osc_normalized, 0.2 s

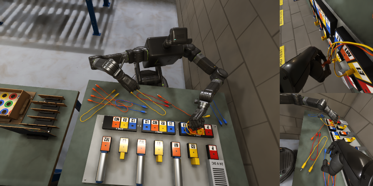R 419 -321 986, -18 18 -97, 71 70 0, 12, tips 17 28 107, 18 66 108, 6 43 74, -10 41 66, -21 39 59. L 765 35 930, 92 9 -38, -7 100 5, 0, tips 19 -36 106, 19 -57 107, 7 -45 63, -10 -43 56, -22 -42 51. Base. Camera 861 -424 1742, -45 16 -88, 20 98 8

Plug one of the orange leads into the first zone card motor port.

[0.000, 0.000, 0.000, 0.000, 0.000, 0.000, 0.75, 0.000, 0.000, 0.000, 0.000, 0.000, 0.000, 0.000, 0.000, 0.000, 0.000, 0.000, 0.000, 0.000, 0.000, 0.000, 0.002, 0.000, -0.005, 0.000, 0.000, 0.000, 1.00, 0.000, 0.000, 0.000, 0.000, 0.000, 0.000, 0.000, 0.000, 0.000, 0.000, 0.000, 0.000, 0.000, 0.000, 0.000, 0.000, 0.000, 0.000]
